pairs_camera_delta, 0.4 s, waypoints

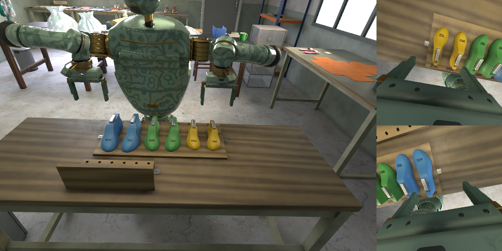R -392 -114 817, -3 82 57, -100 -2 -2, 110. L 118 -95 832, -5 82 57, -100 -3 -3, 110. Base. Camera 590, 5 -82 -57

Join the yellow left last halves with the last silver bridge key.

R: position x=-10 y=+1 z=+0 rotation rx=+0.4 ry=-0.5 rz=+0.6 grip=+1 | L: position x=+0 y=+1 z=+0 rotation rx=+0.1 ry=+0.1 rz=+0.0 | base forward=+0 left=+0 turn_left=+0.0
